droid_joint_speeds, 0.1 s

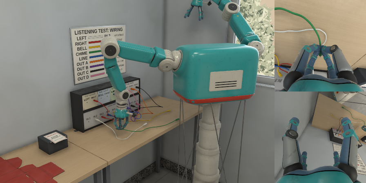R joints 136 28 -87 29 124 -114 -61, 480 -90 1447, 14 10 -98, -17 98 7, 126, tips 0 -73 123, 72 0 123, 0 72 123, -72 0 123. L joints 29 111 -103 130 28 -24 69, 108 523 828, 6 4 -100, -100 -3 -6, 4, tips 0 7 121, 7 0 122, 0 -11 124, -12 0 124. Torso joints 509. Base. Camera -1316 776 1485, 93 -23 -29, -24 -97 -1

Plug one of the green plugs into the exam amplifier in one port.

[0.00, 0.00, 0.00, 0.01, 0.00, 0.00, 0.00, 0.00, 0.000, 0.000, 0.000, 0.000, 0.000, 0.000, 0.000, 0.000, 0.000, 0.000, 0.000, 0.000, -0.15, 0.12, 0.10, -0.65, 0.24, 0.77, -0.64, 1.00, 0.000, 0.000, 0.000, 0.000, 0.000, 0.000, 0.000, 0.000, 0.000, 0.000, 0.000, 0.000, 0.000, 0.000, 0.000, 0.00]
